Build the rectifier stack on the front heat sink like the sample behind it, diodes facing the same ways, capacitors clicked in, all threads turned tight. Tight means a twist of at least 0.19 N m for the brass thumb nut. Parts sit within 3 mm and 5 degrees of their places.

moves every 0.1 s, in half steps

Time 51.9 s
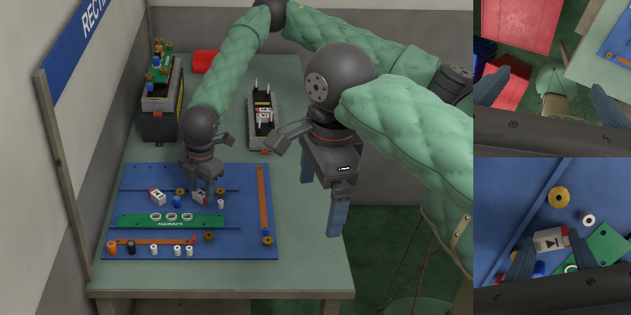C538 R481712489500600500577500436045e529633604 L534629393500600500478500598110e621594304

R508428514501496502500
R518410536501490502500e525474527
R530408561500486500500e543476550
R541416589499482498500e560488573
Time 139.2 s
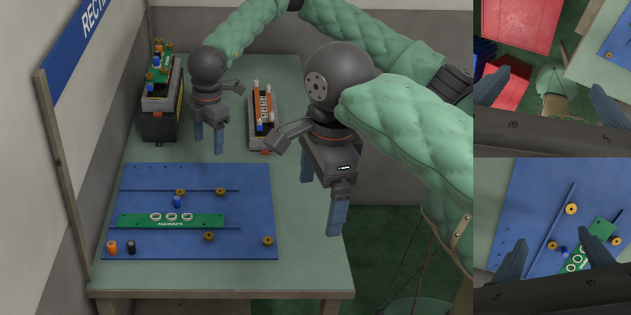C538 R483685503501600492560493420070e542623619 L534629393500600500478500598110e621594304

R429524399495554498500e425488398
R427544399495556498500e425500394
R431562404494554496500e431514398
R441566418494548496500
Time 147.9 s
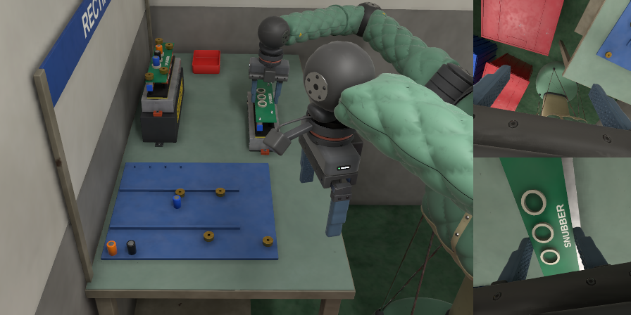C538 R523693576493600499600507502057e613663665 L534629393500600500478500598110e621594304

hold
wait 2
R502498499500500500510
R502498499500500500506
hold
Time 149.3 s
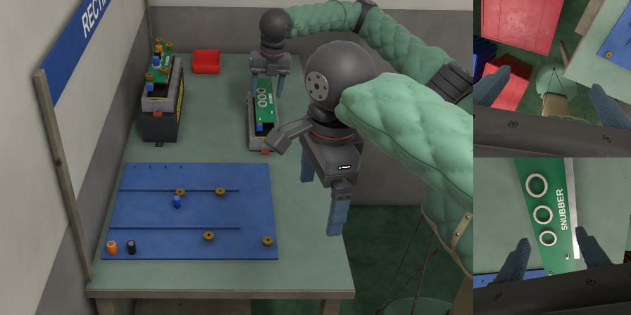C538 R523686571493600500599507510063e608659664 L534628394500600500478500598110e621594304

R500496399502464499500
R500496382503460497500e393428461
R500496376503458497500e385422450
R502494375502458499473e385424439
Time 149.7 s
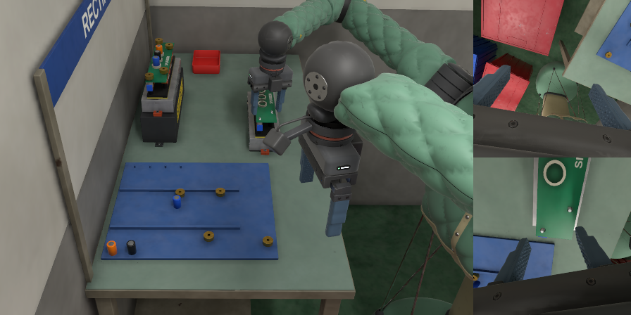C538 R523686551495600500594505534063e587645656 L534629393500600500478500598110e621594304

R502498377502458499500e387432434
R502496375501456497500e385428422
R502498375501458497500e386438415
R502496375499458498500e392444406
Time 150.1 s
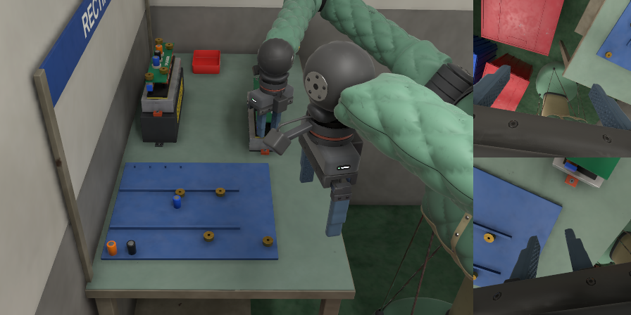C538 R522686525496600501579503562036e564631641 L534629393500600500478500598110e621594304

R502496375499458498500e395450399
R501496373499456498500e399452391
R500498376500458500500e405460384
R500502376500458500500e409470380
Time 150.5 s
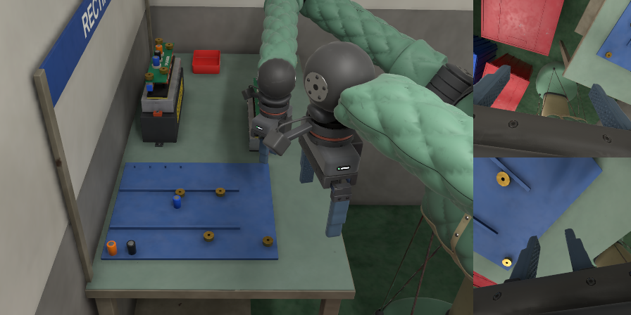C538 R522686495497600500553501585036e544620619 L534629393500600500478500598110e621594304

R501510373501456497500e410484376
R501528378499458498500e416502376
R501550378499458498500e419514372
R501562390499460498500e429526381
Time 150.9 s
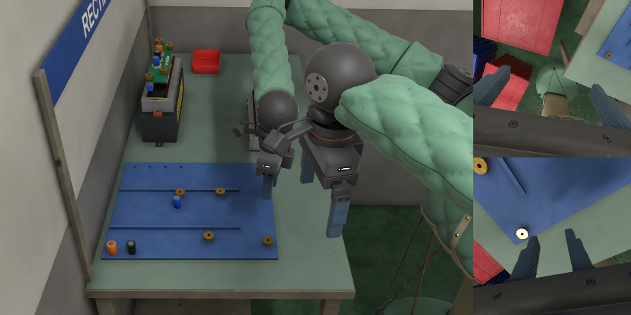C538 R522691472499600501528500596036e526618593 L534629393500600500478500598110e621594304

R500564410499464498500e443534400
R499548441498476501500e463532431
R501528468498486501500e478524459
R502512489e488516481
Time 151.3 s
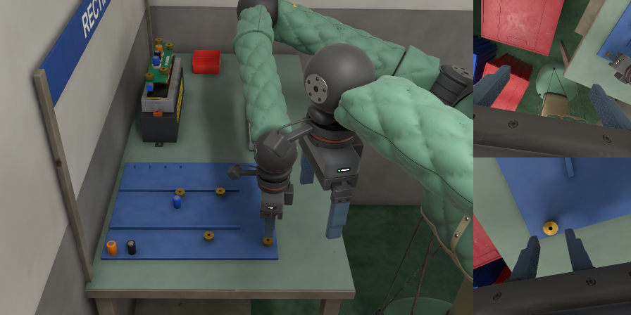C538 R522704454500600501504499600036e518623577 L534629393500600500478500598110e621594304

R502502499
hold
hold
hold
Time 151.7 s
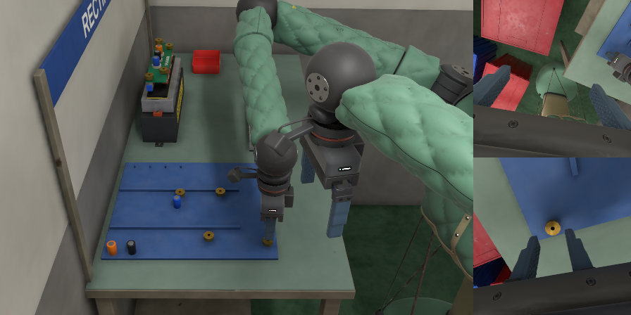C538 R522704453500600500504500600036e517623576 L534629393500600500478500598110e621594304

hold
hold
R502496506
hold
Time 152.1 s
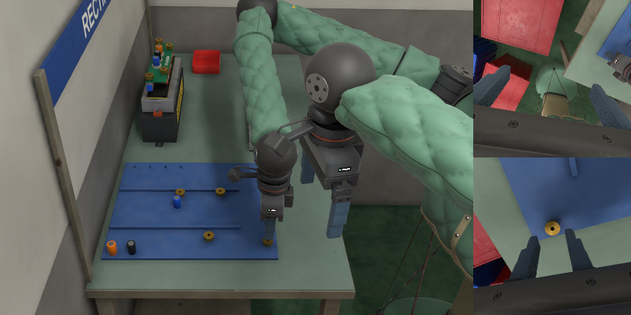C538 R522704453500600500504500600036e517623577 L534629393500600500478500598110e621594304

hold
R501498502
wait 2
R501500502
R501502502
R501510502
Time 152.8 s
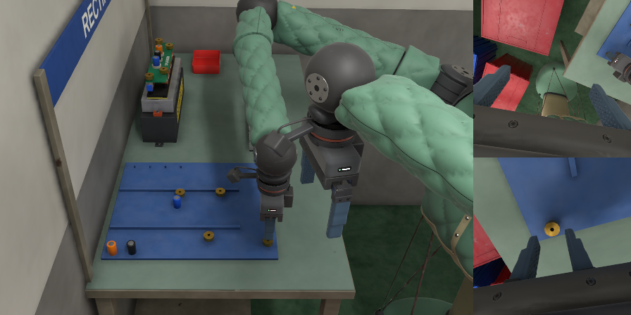C538 R522705454500600500504500600036e517623577 L534629393500600500478500598110e621594304

R501520502
R501530504
R501534504
R501530504
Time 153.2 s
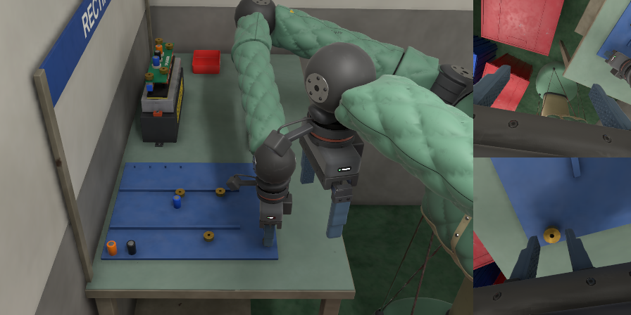C538 R521711454500600500504500600036e516627576 L534629393500600500478500598110e621594304

R501524502
R503514501
R503506501
R501500502498498501500
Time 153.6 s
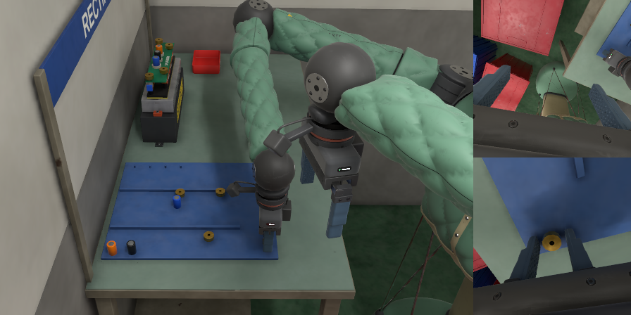C538 R521715454500600500504500600036e515629576 L534629393500600500478500598110e621594304

R501498502
hold
R501496502500500500464
hold
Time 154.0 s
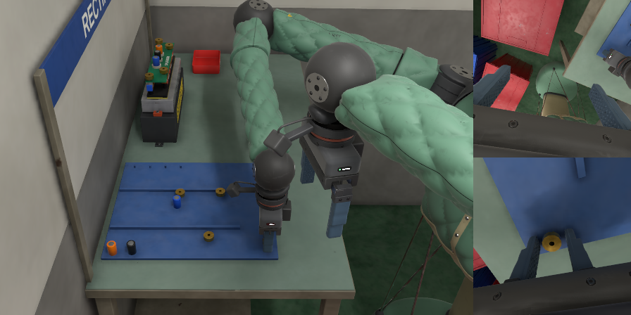C538 R521715454500600500503500600036e516629576 L534629393500600500478500598110e621594304

R503498501
hold
hold
hold
hold
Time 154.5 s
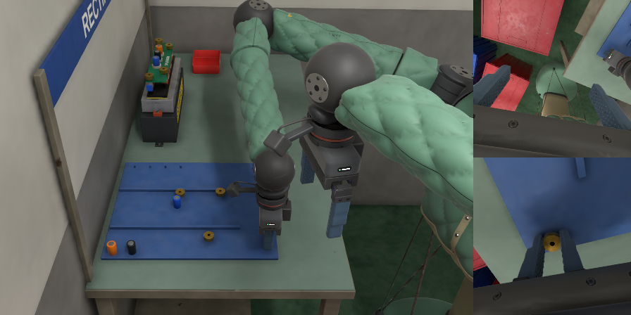C538 R521715454500600500503500600022e515629576 L534629393500600500478500598110e621594304

R501490508e503496501
R501478519
R499452543
R499428571
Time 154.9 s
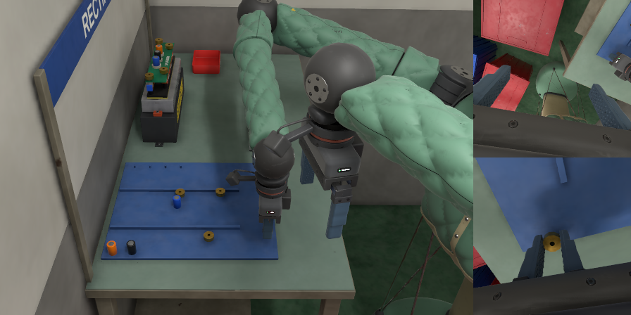C538 R521708460500600500503500600022e518627581 L534629393500600500478500598110e621594304

R499412599e553476600
R500410618e567478614
R498410629e578490626
R498422629502498499500e580502615
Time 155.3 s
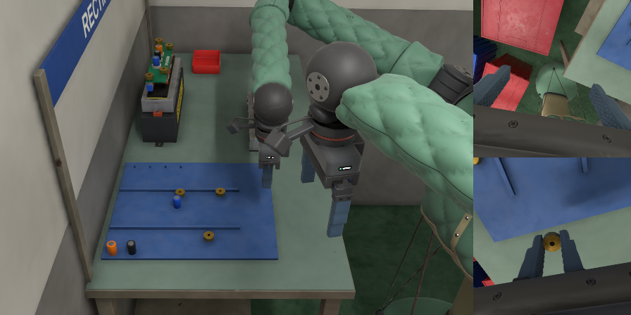C538 R521692481500600499503501600022e533622606 L534628393500600500478500598110e621594304

R498444629e581520612
R497470627e582530604
R497488627502498499500e584540598
R498496629e589546594
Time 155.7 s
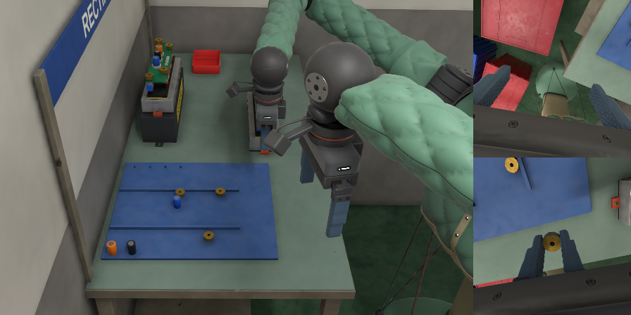C538 R520684512500600500501500600022e552627630 L534629393500600500478500598110e621594304

R498498629e591554587
R499498627e592556578
R498498625e594556571
R497498627502498499500e595556564
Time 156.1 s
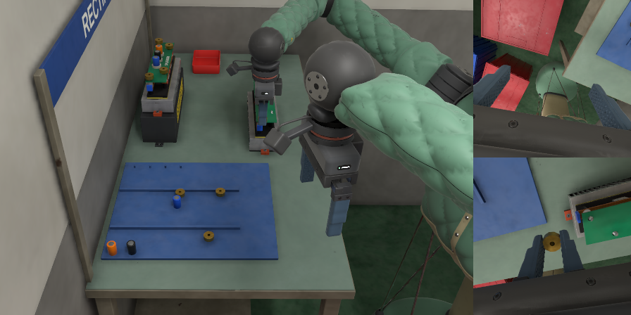C538 R519684536500600499501501600022e574639649 L534628394500600500478500598110e621594304

R497498627e594554556
R498498625
R498498629
R496496625500498500500
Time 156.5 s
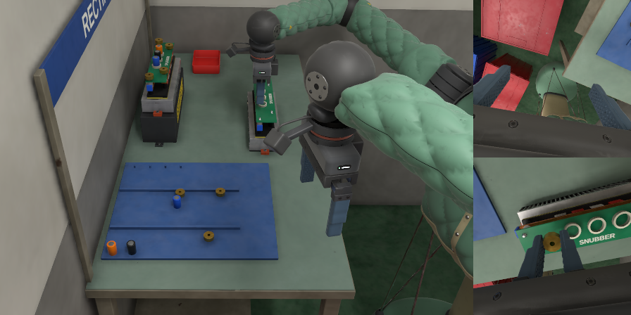C538 R519684563500600500500500600022e596652660 L534629394500600500478500598110e621594304

R497496627
R498498623
R498498625503500501500e567544513
R497498621
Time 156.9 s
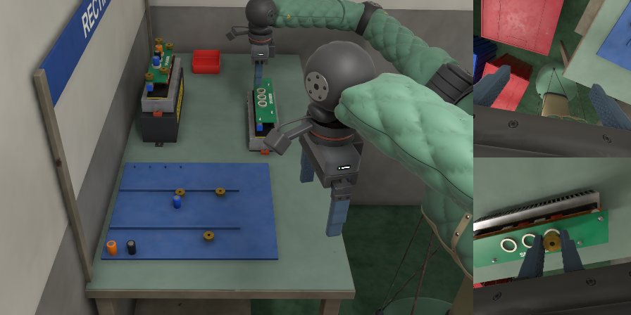C538 R518684593500600499499501600022e614662665 L534629393500600500478500598110e621594304

R497502604
R498508584502498499500
R498512552
R500514523
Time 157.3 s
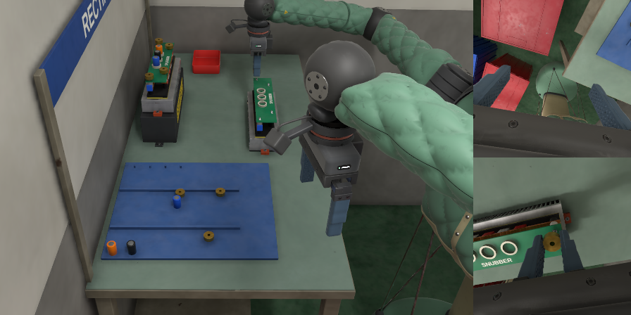C538 R517687609501600499498501600022e623668666 L534628394500600500478500598110e621594304

R501508508
hold
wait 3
R503496497
R502496493
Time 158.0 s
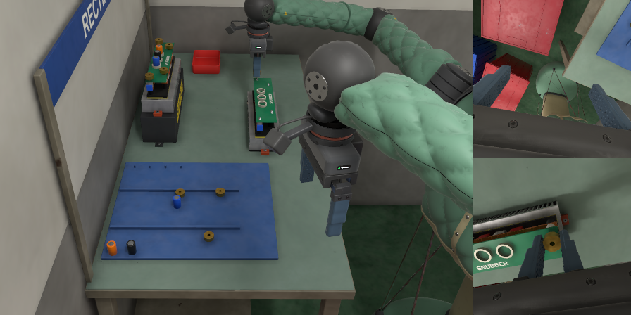C538 R517688609500600500498500600022e624668667 L534629394500600500478500598110e621594304

hold
hold
R504496499
hold
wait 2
